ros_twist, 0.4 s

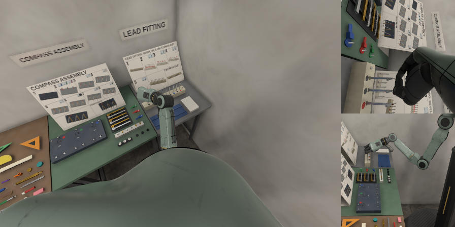R 609 316 915, 73 24 -64, -15 97 20, 0, tips 21 49 128, 25 63 130, 8 53 81, -13 50 72. Base. Head 14 56. Camera 99 18 1531, 54 14 -83, 25 -97 0

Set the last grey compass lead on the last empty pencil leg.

twist: {linear: {x: 0.001, y: 0.003, z: -0.004}, angular: {x: 0.00, y: -0.01, z: 0.00}}
gripper: {position: 0.000}
thumb: {thumb_x: 0.000, thumb_y: 0.000, thumb_z: 0.000}
index: {index_x: 0.000, index_y: 0.000, index_z: 0.000}
middle: {middle_x: 0.000, middle_y: 0.000, middle_z: 0.000}
ring: {ring_x: 0.000, ring_y: 0.000, ring_z: 0.000}
cmd_vel: {linear: {x: 0.000, y: 0.000}, angular: {z: 0.000}}
head: {pan: 0.00, tilt: 0.00}
